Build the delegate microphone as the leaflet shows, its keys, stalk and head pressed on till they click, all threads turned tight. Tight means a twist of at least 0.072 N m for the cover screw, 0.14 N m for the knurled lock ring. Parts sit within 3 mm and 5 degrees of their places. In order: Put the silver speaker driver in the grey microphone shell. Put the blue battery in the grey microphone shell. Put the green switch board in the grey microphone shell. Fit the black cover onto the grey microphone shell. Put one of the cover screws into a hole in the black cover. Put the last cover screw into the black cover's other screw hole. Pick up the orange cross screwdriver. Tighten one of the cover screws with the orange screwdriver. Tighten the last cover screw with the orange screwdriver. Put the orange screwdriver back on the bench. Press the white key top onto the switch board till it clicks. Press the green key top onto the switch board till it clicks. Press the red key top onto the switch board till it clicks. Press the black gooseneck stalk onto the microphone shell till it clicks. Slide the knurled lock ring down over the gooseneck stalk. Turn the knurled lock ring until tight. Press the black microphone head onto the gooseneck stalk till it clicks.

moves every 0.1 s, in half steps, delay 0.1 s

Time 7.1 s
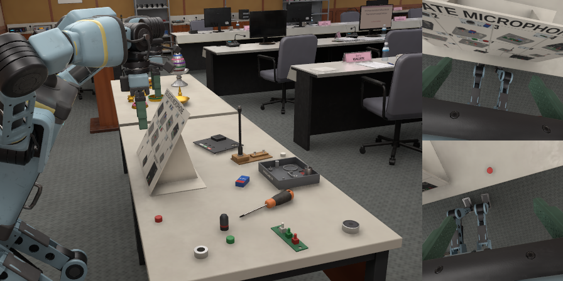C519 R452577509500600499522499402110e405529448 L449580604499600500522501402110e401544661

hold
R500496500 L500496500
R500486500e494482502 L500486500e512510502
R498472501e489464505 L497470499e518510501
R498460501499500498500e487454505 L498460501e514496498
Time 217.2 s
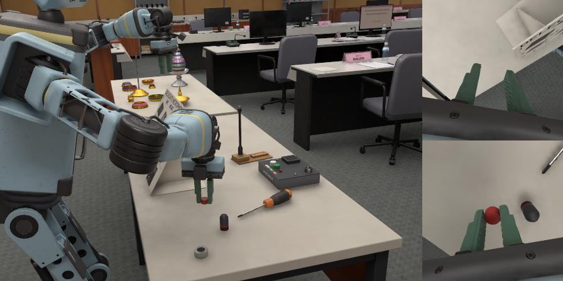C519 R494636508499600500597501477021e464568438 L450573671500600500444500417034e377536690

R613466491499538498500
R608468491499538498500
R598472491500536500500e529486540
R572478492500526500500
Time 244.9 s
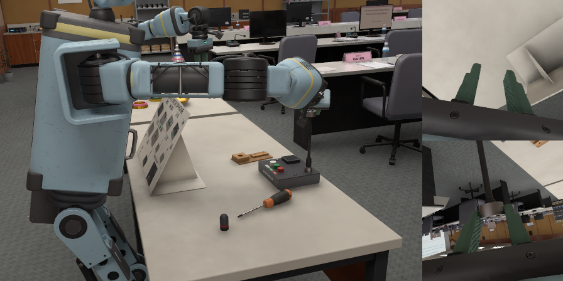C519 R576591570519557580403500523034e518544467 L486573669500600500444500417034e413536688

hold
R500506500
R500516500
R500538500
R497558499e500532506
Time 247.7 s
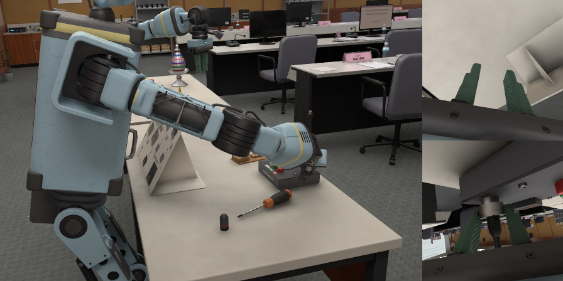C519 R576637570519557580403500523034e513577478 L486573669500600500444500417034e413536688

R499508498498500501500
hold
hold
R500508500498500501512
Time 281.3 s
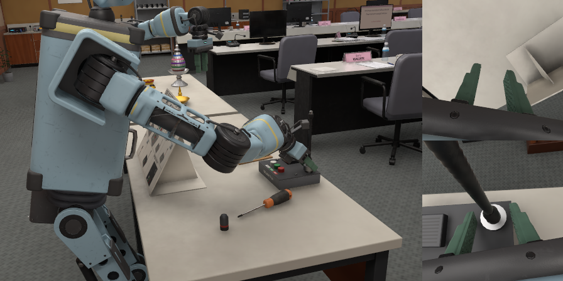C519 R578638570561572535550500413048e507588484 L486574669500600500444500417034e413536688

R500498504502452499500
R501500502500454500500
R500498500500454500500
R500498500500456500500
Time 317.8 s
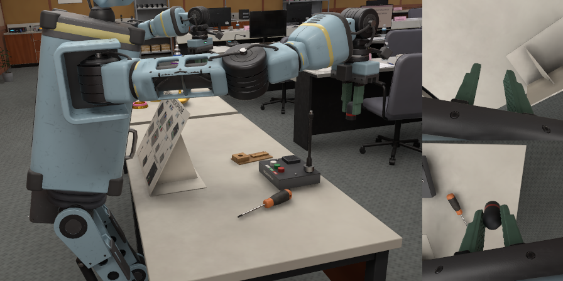C519 R587573502500600500549500413023e519540473 L486574669500600500444500417034e413536688

hold
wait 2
R498502501
hold
hold
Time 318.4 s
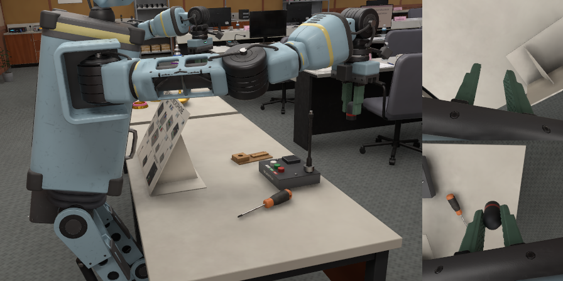C519 R587574502500600500549500413023e519541473 L486573669500600500444500417034e413536688

hold
B499502503
B498508512
B496516525
B494523537
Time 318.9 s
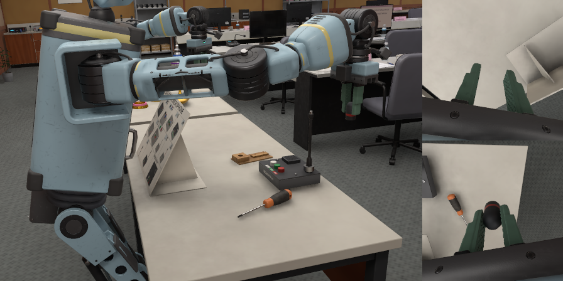C519 R587574505500600501550501413023e519541475 L484573670500600500445500416034e411536690

B493528545
B492531549
B491531549
B492528545
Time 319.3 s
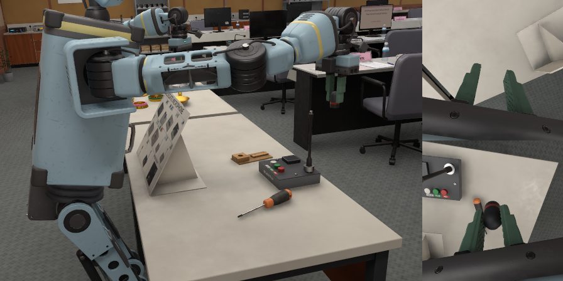C519 R584574538500600500561500421023e521541499 L461574689500600500456500410034e386536698

B494523537
B496516527
B498508514
hold
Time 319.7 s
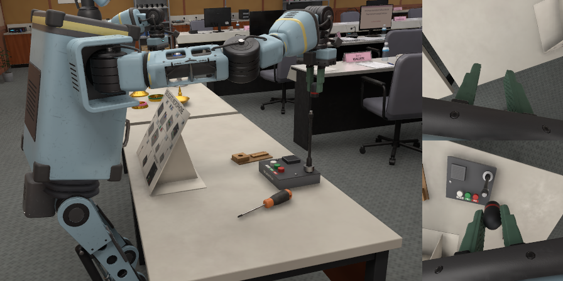C519 R577573567500600500569500428023e519541521 L438574703501600500467500406034e363536703

hold
hold
hold
hold
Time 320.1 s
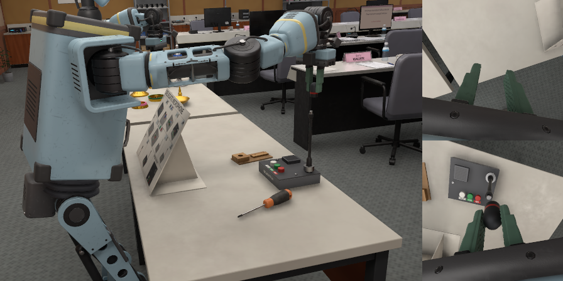C519 R577574567500600500570501428023e519541522 L438573703500600500467500406034e362536703

hold
hold
R500502500
R497506503500498500500
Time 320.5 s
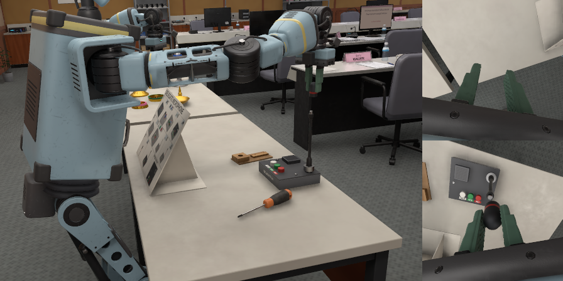C519 R577574568500600500570500428023e519541522 L437573703500600500467500406034e362536703

R493512505500496500500
R493516505500496500500
R496516502
R498510501
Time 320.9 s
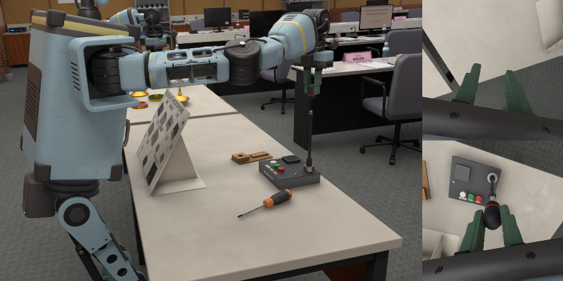C519 R576576569500600500571500430023e520542521 L437574703500600500467500406034e362536703

hold
hold
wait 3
R501500497
hold
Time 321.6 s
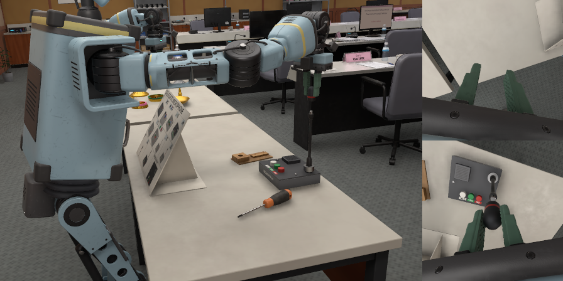C519 R576577569500600500571500430023e520543521 L437573703500600500467500406034e362536703

hold
hold
R501508502
R501518502
R499532503497500499500
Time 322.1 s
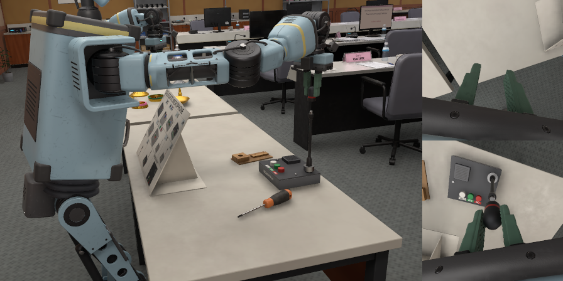C519 R576578569500600500571500430023e520544520 L437573703500600500467500406034e362536703

R500538500
R500534500
R500524500
R500516500
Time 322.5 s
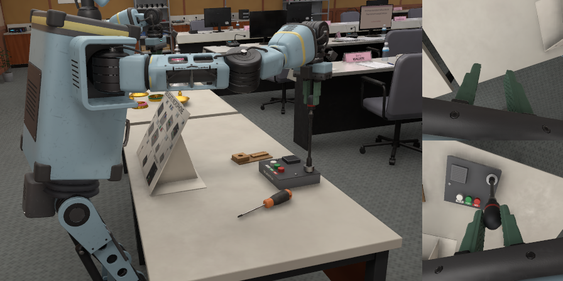C519 R576585569500600499571499430023e520547520 L437574703500600500467500406034e362536703

R500512500
R500520500
R500532500
R500534500
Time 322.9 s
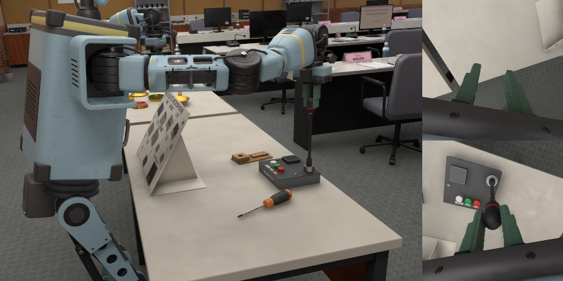C519 R576587569501600499571499430023e520549519 L437573703500600500467500406034e362536703

R500536500
hold
hold
hold
hold
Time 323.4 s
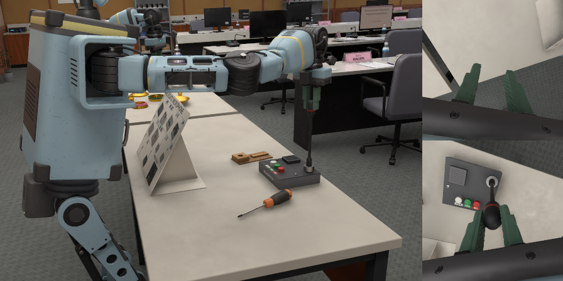C519 R576588569501600500571499430023e519550519 L437574703500600500467500406034e362536703

R500516500
R500506500
R500500500
R500496500
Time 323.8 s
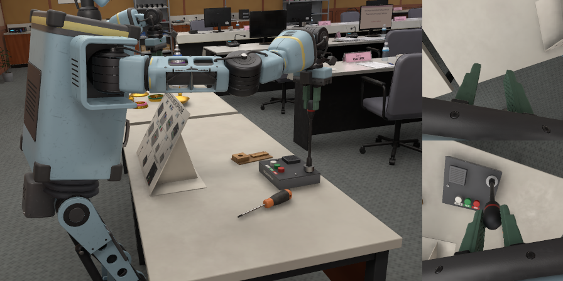C519 R576588569500600499571499430023e520550519 L437574703500600500467500406034e362536703

hold
hold
hold
hold
R498496501500498500518
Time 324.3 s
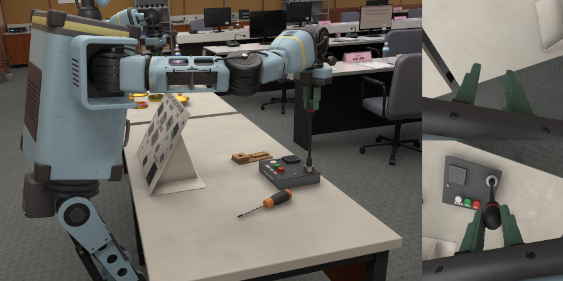C519 R576588569500600499571499430023e520550519 L438573703501600500467500406034e362536703

hold
R500498500500500500500
R500504500
R500502500
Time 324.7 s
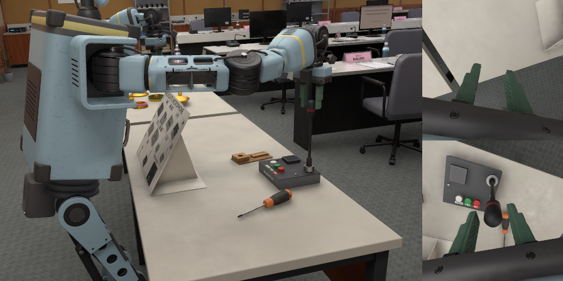C519 R576587569500600499572499430041e520549519 L437573703501600500467500406034e362536703

R500490500
R500472500
R500450500
R500430500
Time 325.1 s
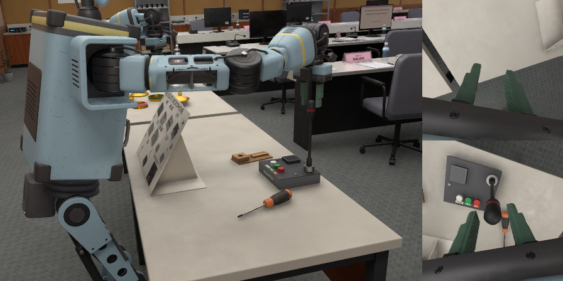C519 R576584569500600499572499430041e520548520 L437573703500600500467500406034e362536703

R500412500
R500402500
R498398501
R500402500
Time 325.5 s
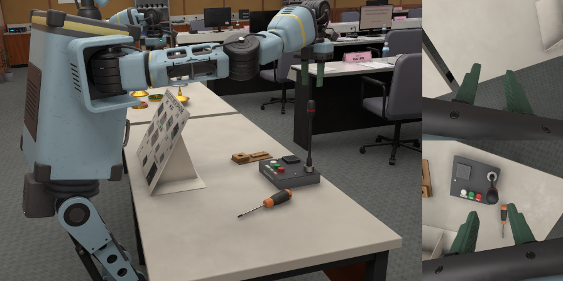C519 R576567569500600499572499430041e519537524 L437573703500600500467500406034e362536703

R500426500
R500456500
R500482500
hold
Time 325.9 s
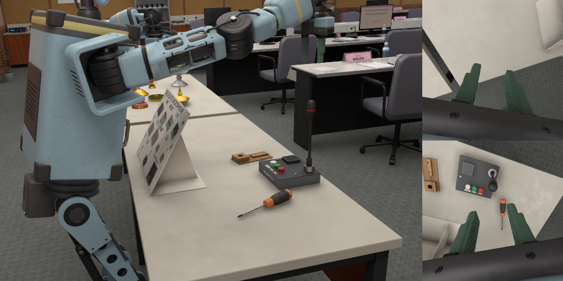C519 R576551569500600499572500430041e516526531 L437573703500600500467500406034e362536703

hold
hold
hold
hold
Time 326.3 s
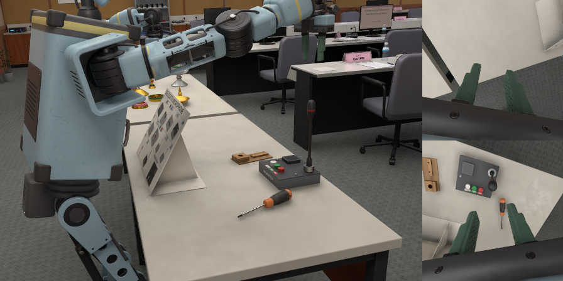C519 R576550569500600499572499430041e515525532 L437573703500600500467500406034e362536703

hold
hold
hold
hold
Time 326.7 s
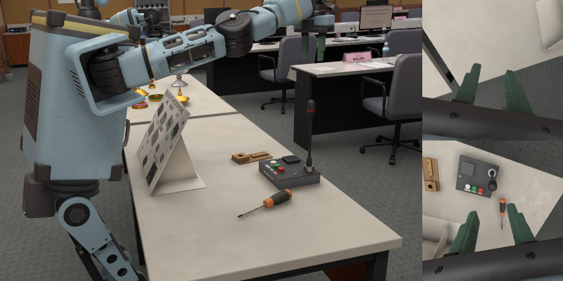C519 R576550569500600499572499430041e515525532 L437573703500600500467500406034e362536703

done
